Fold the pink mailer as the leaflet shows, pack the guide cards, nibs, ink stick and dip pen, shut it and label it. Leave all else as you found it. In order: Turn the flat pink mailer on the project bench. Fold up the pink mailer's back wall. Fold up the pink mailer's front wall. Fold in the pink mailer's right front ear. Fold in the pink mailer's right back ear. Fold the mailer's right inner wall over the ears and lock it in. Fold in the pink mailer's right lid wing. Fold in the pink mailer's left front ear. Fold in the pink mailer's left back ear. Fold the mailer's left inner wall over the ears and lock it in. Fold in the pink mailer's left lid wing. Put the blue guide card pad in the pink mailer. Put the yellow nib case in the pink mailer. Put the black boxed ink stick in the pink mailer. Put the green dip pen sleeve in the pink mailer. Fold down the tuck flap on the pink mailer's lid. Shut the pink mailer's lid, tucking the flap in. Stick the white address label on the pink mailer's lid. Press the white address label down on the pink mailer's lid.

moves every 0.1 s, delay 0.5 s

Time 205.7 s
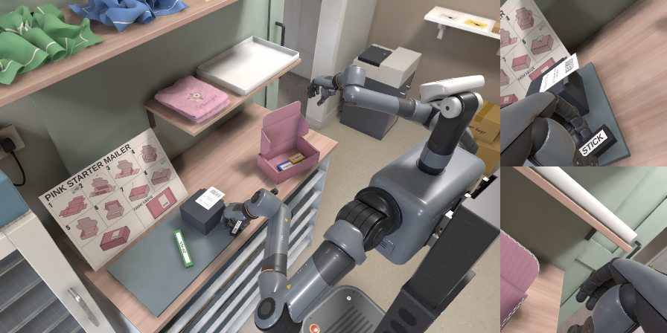C544 R569704560486597520444476579031t517523624i526570625m506570625r485570621e674697516 L490757441499600498589500455020t517473623i525436624m506437624r486438621e518708339

hold
L506486499
L513469501500501499500
L514463515500504500500
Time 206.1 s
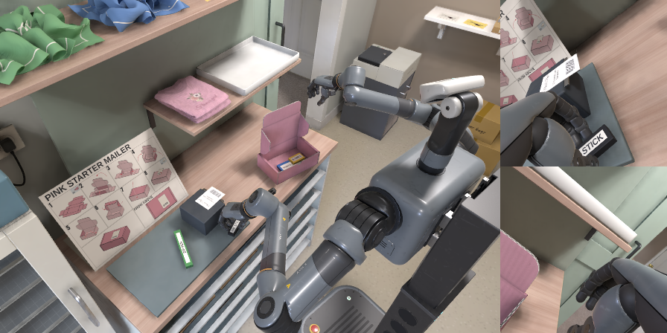C544 R569704560486597520444476579031t517523624i526570625m506570625r485570621e674697516 L489757441499600499589500455020t517473623i525436624m506437624r486438621e518708340

L512466530500506500500
L511469539500507500500
L513472542500508500500
L519478541500508500500e484503545
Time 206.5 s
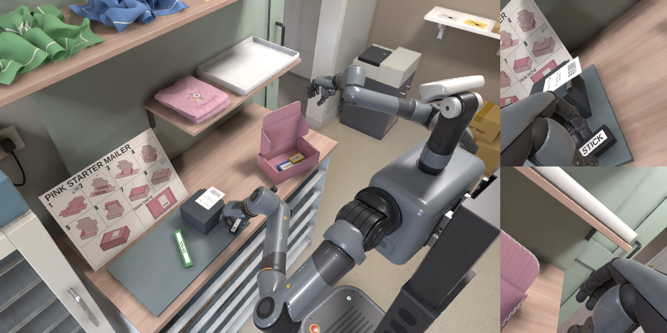C544 R569704560486597520444476579031t517523624i526570625m506570625r485570621e674697516 L490755441499600498589500455020t517473623i525436624m506437624r486438621e517708339

L527481539500509500500
L535488534500509500500
L540494532500509500500
L542499530501509500500
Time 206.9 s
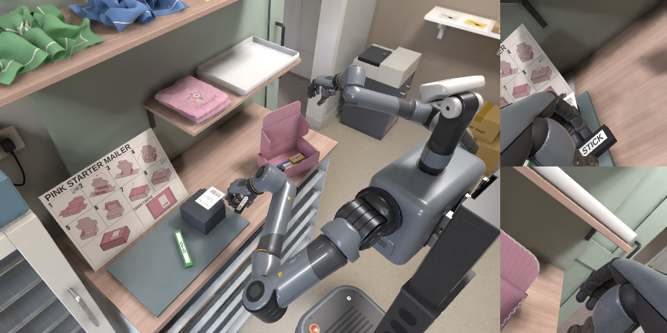C544 R569704560486597520444476579031t517523624i526570625m506570625r485570621e674697516 L496739455499600499585500447020t517473623i525436624m506437624r486438621e511709351

L541501529501509499500
L541503531500510499500
L539506533500510500500e507503539
L536509536501509500500e508502537
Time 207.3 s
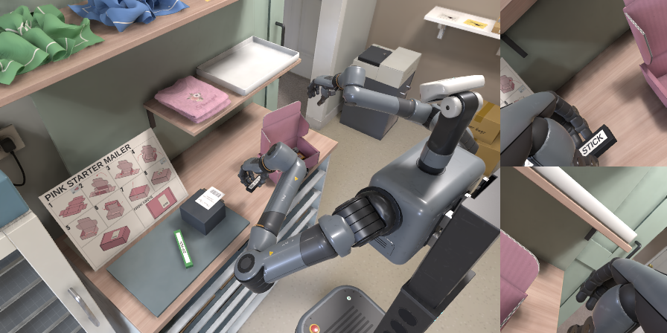C544 R569704560486597520444476579031t517523624i526570625m506570625r485570621e674697516 L509732471499600498577500436020t517473623i525436624m506437624r486438621e505711370

L532512538501509499500
L522513540500508499500
L511513542500506500500
L499517539
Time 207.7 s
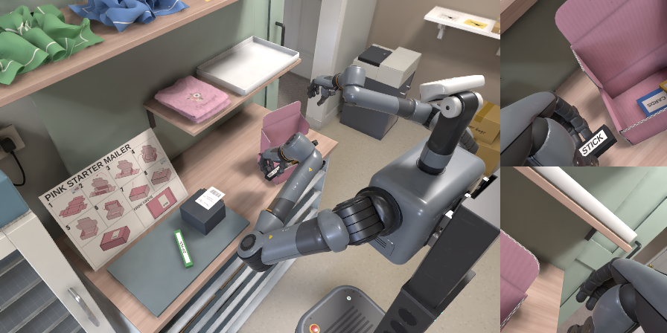C544 R569704560486597520444476579031t517523624i526570625m506570625r485570621e674697516 L524733483499600498568500427020t517473623i525436624m506437624r486438621e507715388

L491523532
L490530521
L492535511e504505498
L495531504
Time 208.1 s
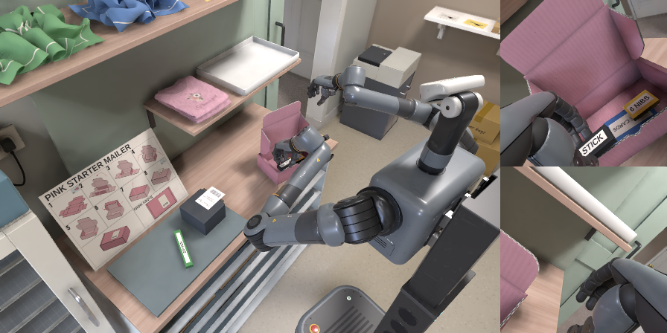C544 R569704561486597520444476579031t517523624i526570625m506570625r485570621e674697516 L538738503498600498557499418020t517473623i525436624m506437624r486438621e511715404

L497523500
L499513499
hold
hold
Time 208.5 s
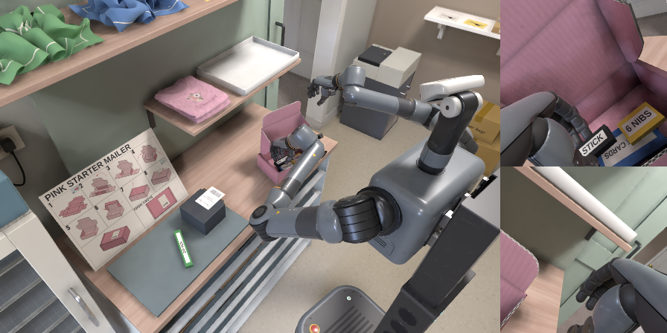C544 R569704561486597520444476579031t517523624i526570625m506570625r485570621e674697516 L536747515498600498556499417020t517473623i525436624m506437624r486438621e515715413

hold
Lt500491498i500505499m500502499r500501500
Lt500497500i500502500m500501500
L499503499t500501500i500499500m500499500r500499500
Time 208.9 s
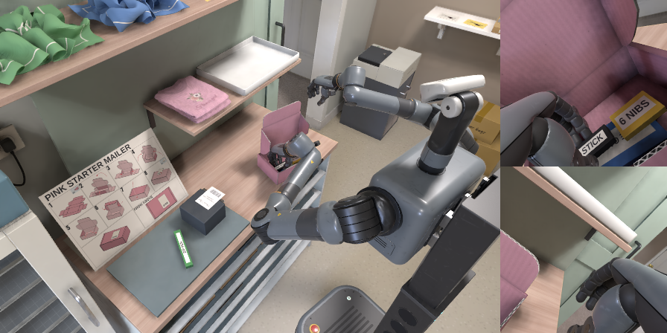C544 R569704560486597520444476579031t517523624i526570625m506570625r485570621e674697516 L535757516498600499556500417020t517473623i525436624m506437624r486438621e516717411

Lt500501500i500499500m500499500r500499500
Lt500502500i500498500m500498500r500498500
Lt500502500i500497500m500497500r500497500
Lt500506500i501494500m500493500r499493500
Lt500513500i501489500m500488500r499490500
Lt500515500i501490500m500489500r499489500
Lt500513500r499491500
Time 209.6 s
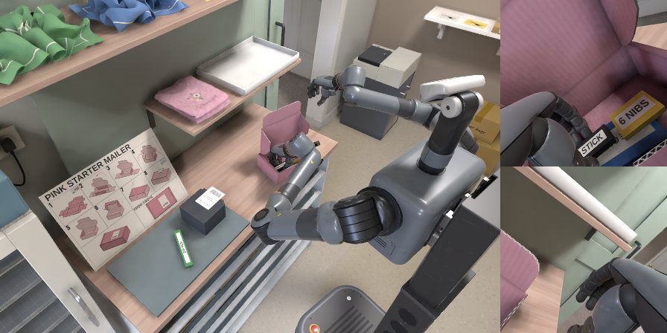C544 R569704560486597520444476579031t517523624i526570625m506570625r485570621e674697516 L535757516498600499556500417023t517475623i525435624m506435624r486437621e516717411

Lt500509499
Lt500499500
Lt500495500
L500499500
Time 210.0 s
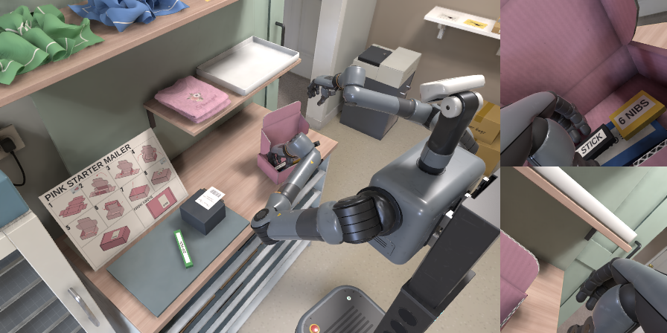C544 R569704560486597520444476579031t517523624i526570625m506570625r485570621e674697516 L535757516498600499556500417034t517479623i526428625m506428624r485430621e516717411

L500498500
L500497500
L500493499
L502478497
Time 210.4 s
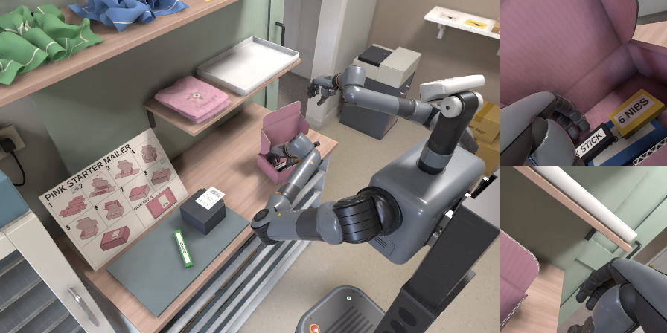C544 R569704561486597520444476579031t517523624i526570625m506570625r485570621e674697516 L535758516498600499556500417052t517490623i526422624m506421624r485421621e516717411

L504464494
L507461485
L509465474e490495491
L502475463500496500500e488499480
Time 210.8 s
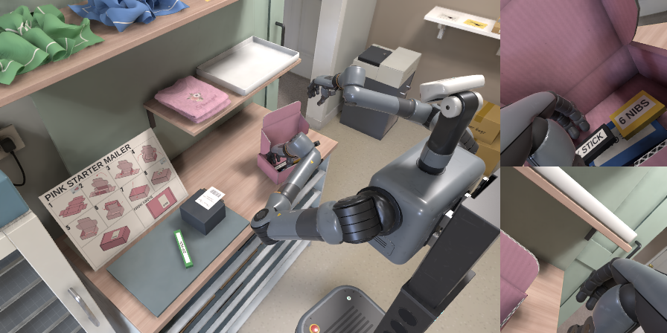C544 R569704561486597520444476579031t517523624i526570625m506570625r485570621e674697516 L535757516498600499556500417048t517486623i526422624m506421624r485421621e516717411

L490485456500492500500e489502471
L476490458499488500500e490502468
L465491463499485500500e490500469
L460492466499483500500e491499469
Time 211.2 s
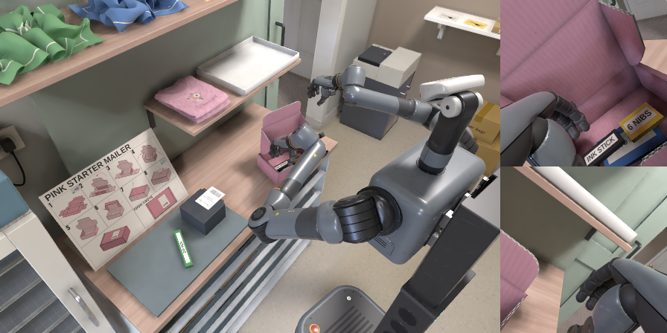C544 R569704561486597520444476579031t517523624i526570625m506570625r485570621e674697516 L537742511498600499556500417047t517486623i526422624m506421624r485421621e514715411

L458494467499483500500e493498470
L457495468500483500500e494497469
L456495468500483500500e495496470
L456496469499483500500e496495472
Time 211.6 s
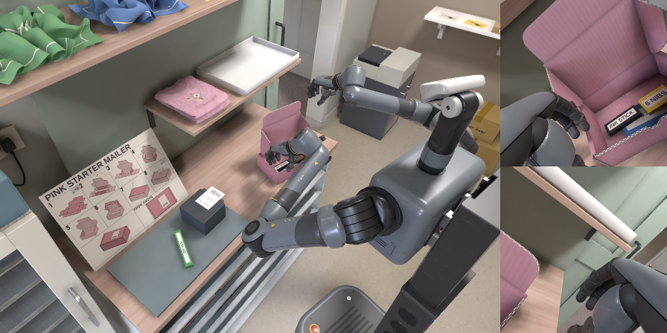C544 R569704560486597520444476579031t517523624i526570625m506570625r485570621e674697516 L531735493499600499567501426047t517486623i526422624m506421624r485421621e510715399

L455498470499483500500e497495474
L455499472500483500500e498495475
L454500471500483501500e499494477
L455500472499483501500e500494480
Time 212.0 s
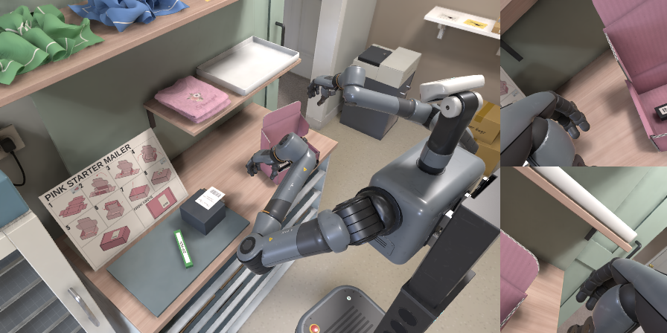C544 R569704561486597519444476579031t517523624i526570625m506570625r485570621e674697516 L515732480499600499582500442047t517486623i526422624m506421624r485421621e506715386

L455500472499483500500e500494483
L456500472500483500500e500494484
L456500472500484501500
L455500472500483501500
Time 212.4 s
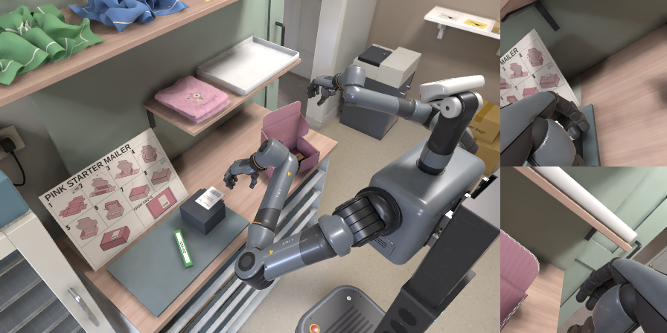C544 R569704561486597520444476579031t517523624i526570625m506570625r485570621e674697516 L493731465500600499595500468047t517486623i526422624m506421624r485421621e505712373

L456501472500483500500
L458505470500484500500
L462510467499484501500e501495488
L470518463499485501500
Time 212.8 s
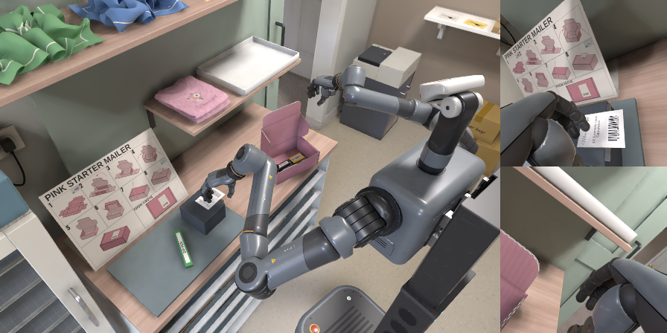C544 R569704560486597520444476579031t517523624i526570625m506570625r485570621e674697516 L474731452501600498600499494047t517486623i526422624m506421624r485421621e506710365

L478526462500487501500
L485532461500489500500
L490532464500490500500
L496520478500494501500
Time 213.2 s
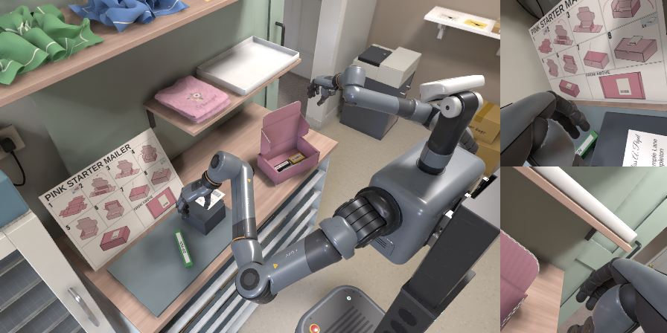C544 R569704561486597520444476579031t517523624i526570625m506570625r485570621e674697516 L455733439501600499598499519047t517486623i526422624m506421624r485421621e506709361

hold
hold
L500500501
L500502500t500497500i500502500m500502500r500503500
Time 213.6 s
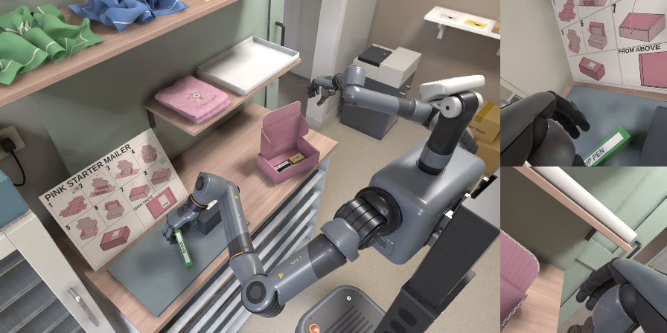C544 R569704560486597520444476579031t517523624i526570625m506570625r485570621e674697516 L446743423501600498593499536047t517486623i526422624m506421624r485421621e510709353

L501511500t500492500i499508500m500508500r501508500
L503521500500501500500t500488500i499511500m500511500r501512500
L502523500t500489500i499511500m500511500r501512500e503503498
L501519500t500490500i499510500m500510500r500505500
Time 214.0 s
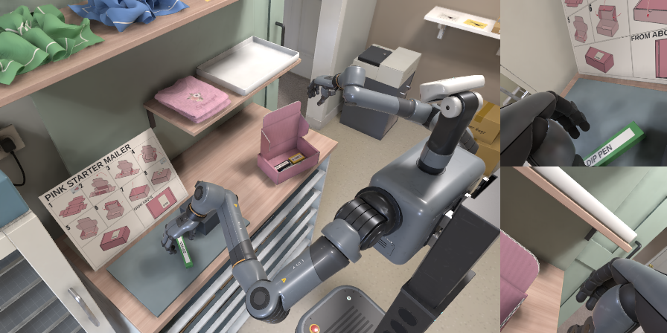C544 R569704561486597520444476579031t517523624i526570625m506570625r485570621e674697516 L446748418500600499591500541047t517486623i526422624m506421624r485421621e513710350

L500510500t500493500i500505500m500504500r500505500
Lt500503500i500501500m500499500r500501500
Lt501498499i500502499m500500499
Lt501493498i500505498m500502499r500502499
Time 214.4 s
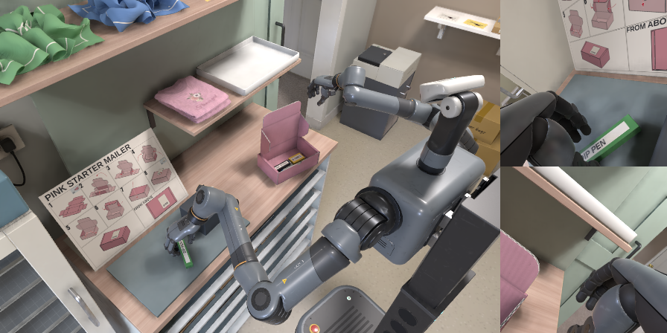C544 R569704560486597520444476579031t517523624i526570625m506570625r485570621e674697516 L446754418501600498592500540030t517477623i526430625m506430624r485431621e514712350

Lt501489497i499507498m500504499
hold
Lt501489497i499507498
Lm500503499
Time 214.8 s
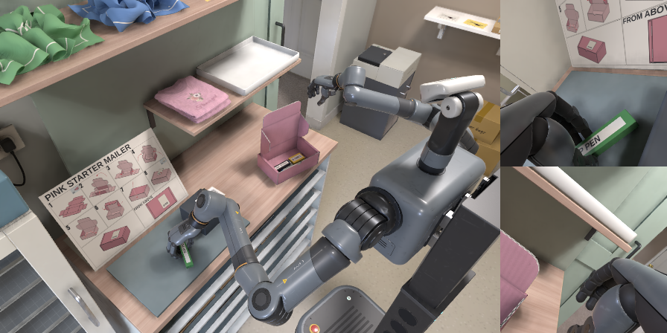C544 R569704560486597520444476579031t517523624i526570625m506570625r485570621e674697516 L446758418500600498592501540022t517473623i525435625m506434624r486435621e514712349

Lt501490498
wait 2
L501481500
L502460501500501499500
L504448503500502500500
L510449507500504500500e490486502
L521461517500508500500e492490503
L531474526499511500500e494496507
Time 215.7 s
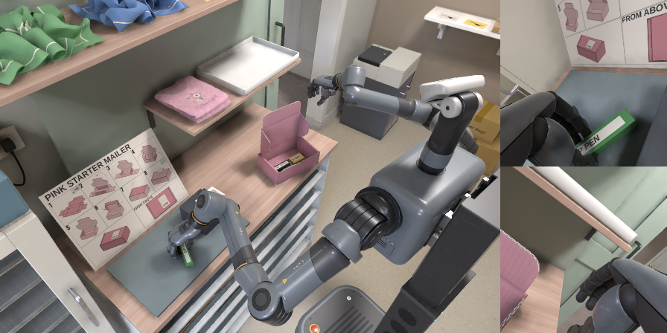C544 R569704560486597520444476579031t517523624i526570625m506570625r485570621e674697516 L446758418500600498592500540019t517472623i525436624m506435624r486435621e514712349

L537487531499514500500e496501510
L541496535500516500500e497504511
L542500536500516499500e496505513
L542501535500516499500
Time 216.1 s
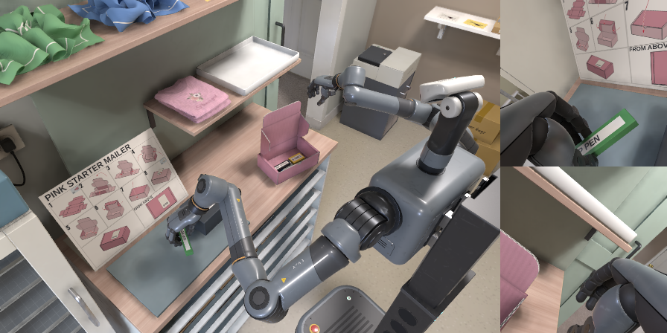C544 R569704560486597520444476579031t517523624i526570625m506570625r485570621e674697516 L448738420501600499593500537019t517472623i525436624m506435624r486435621e511708349

L542501535500516499500
L542500535500516500500
L542500535501516500500
L542500535501516499500e496504525
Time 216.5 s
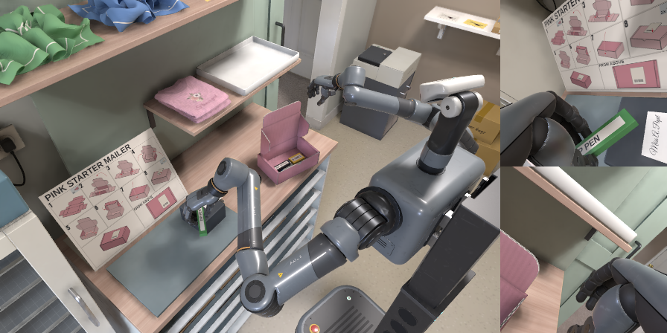C544 R569704561486597520444476579031t517523624i526570625m506570625r485570621e674697516 L464731433500600498599501517019t517472623i525436624m506435624r486435621e509707353

L542500535500516499500
L541500535500516499500
L541501535501516500500
L541502534501516500500
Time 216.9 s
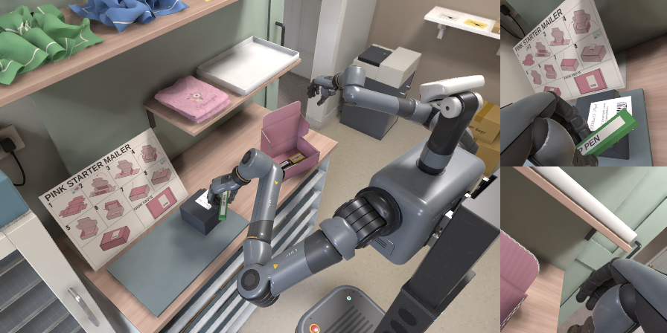C544 R569704560486597520444476579031t517523624i526570625m506570625r485570621e674697516 L482731449499600497600501492019t517472623i525436624m506435624r486435621e507710361

L542503535500516499500
L542504535500516499500e504502534
L542505535500516500500e505500533
L542506535500516500500e507501533
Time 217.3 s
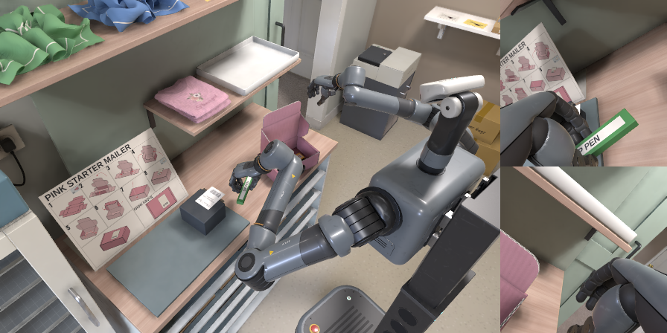C544 R569704560486597520444476579031t517523624i526570625m506570625r485570621e674697516 L500731465499600498595500468019t517472623i525436624m506435624r486435621e505713374

L541506534501516499500e509501532
L541506534501516499500e511500531
L539507535501516500500e513499532
L536508537500515500500e514497532
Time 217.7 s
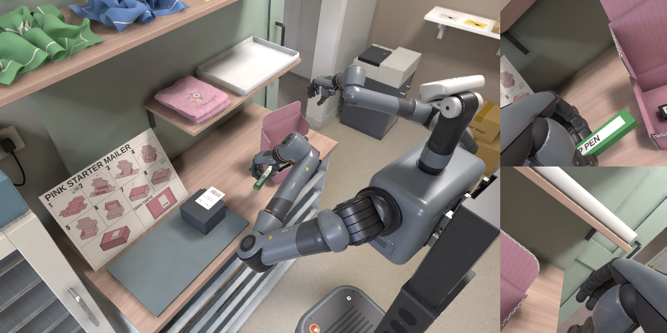C544 R569704560486597520444476579031t517523624i526570625m506570625r485570621e674697516 L518733481499600498584500446019t517472623i525436624m506435624r486435621e507715389

L520510541500510499500e513495529
L503513543501505499500e511494525
L492523534e508498514
L489533522
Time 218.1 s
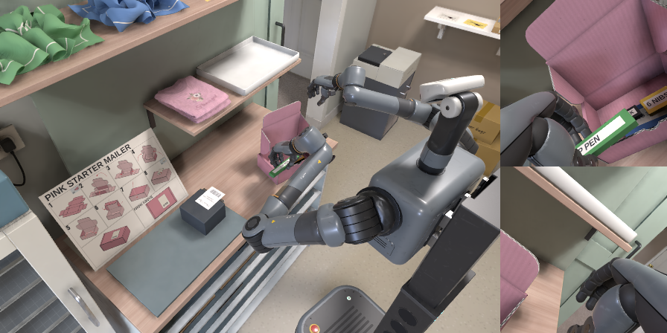C544 R569704561486597520444476579031t517523624i526570625m506570625r485570621e674697516 L537735497498600498569500427019t517472623i525436624m506435624r486435621e510715404

L492532511
L495524504
L498514500
hold
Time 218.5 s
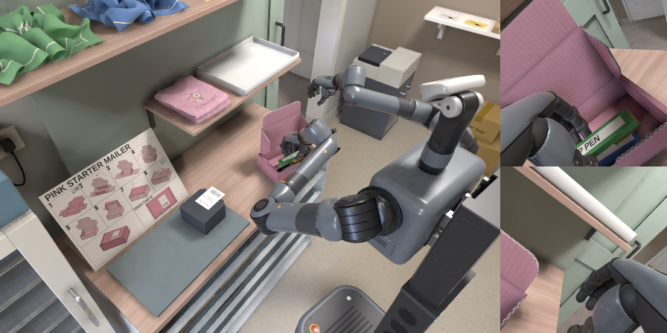C544 R569704561486597520444476579031t517523624i526570625m506570625r485570621e674697516 L546740515498600498556500417019t517472623i525436624m506435624r486436621e516712418

L499500500
hold
hold
hold
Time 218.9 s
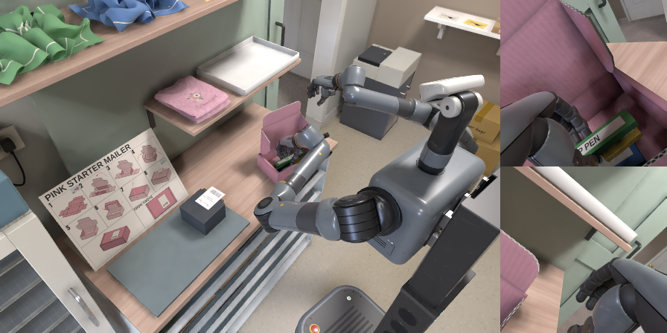C544 R569704560486597520444476579031t517523624i526570625m506570625r485570621e674697516 L543752521498600499556500417019t517472623i525436624m506435624r486436621e519714419

Lt500494498i500504499m500502499r500501500
Lt500499500i500501500m500501500r500501500
Lt500501500i500499500m500499500r500499500
Lt500501500i500498500m500498500r500498500
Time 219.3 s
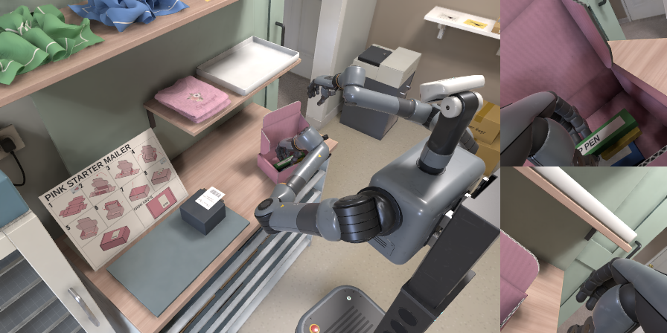C544 R569704561486597520444476579031t517523624i526570625m506570625r485570621e674697516 L543754521498600499556500417019t517472623i525436624m506435624r486436621e519715419

Lt500502500i500497500m500497500r500497500
Lt500502500i500497500m500497500r500497500
Lt500505500i501494500m500494500r499493500
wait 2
Li500498500
hold
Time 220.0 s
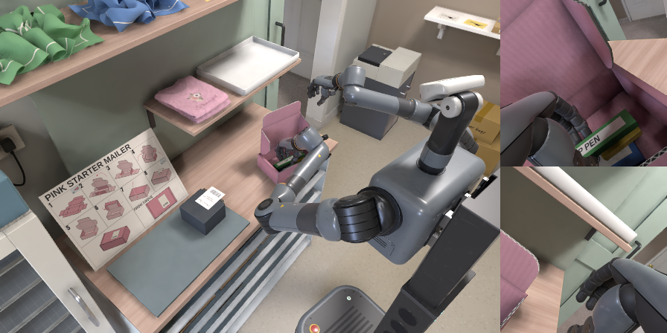C544 R569704561486597520444476579031t517523624i526570625m506570625r485570621e674697516 L543754521498600499556500417023t517474623i525434624m506434624r486434621e519715419

L500499500
L500498500
L500496500
L501488498
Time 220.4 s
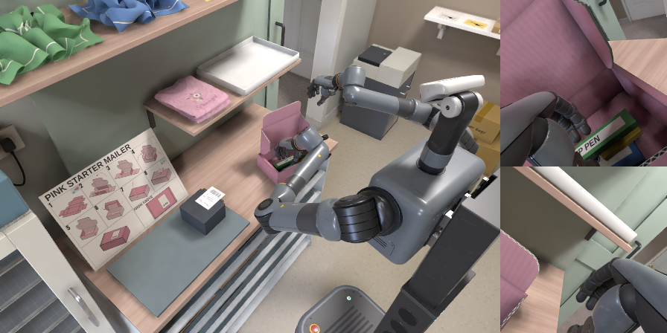C544 R569704561486597520444476579031t517523624i526570625m506570625r485570621e674697516 L543754521498600499556500417034t517479623i526427624m506428624r485427621e519715419

L503475494
L507469487e493493499
L510471477
R495498497 L506478468
R485495491 L495487463499502500500
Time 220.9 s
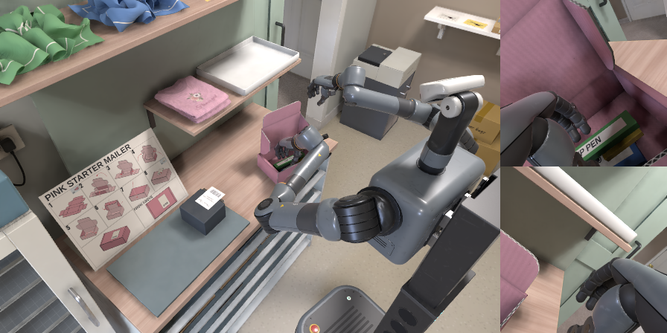C544 R569704561486597520444476579031t517523624i526570625m506570625r485570621e674697516 L543752521498600499556500417035t517479623i526427624m506428624r485427621e519715419

R476493485 L482493463500504499500
R469495481 L470498468500505499500
R466497478 L463499472500505499500e479493458
R466498477 L462498474500505499500e481489457
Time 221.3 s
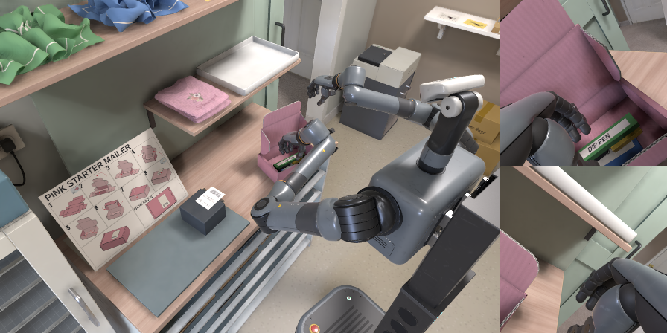C544 R569704561486597519444476579031t517523624i526570625m506570625r485570621e674697516 L546740514498600500556501417035t517479623i526427624m506428624r485427621e516713418

R467499477 L470498479500504500500
R466500476 L485499489
R467500477
R467500478 L501501501499500500500
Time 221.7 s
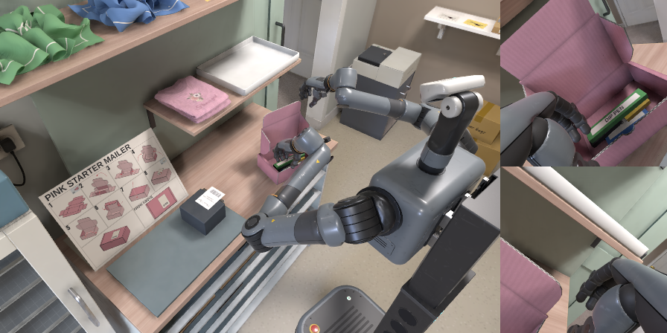C544 R558702554486597520444476579031t517523624i526570625m506570625r485570621e664697518 L537737499499600500551501414035t517479623i526427624m506428624r485427621e509714403

R473500482e474496499
R486500490 L500500500
R497499497
hold
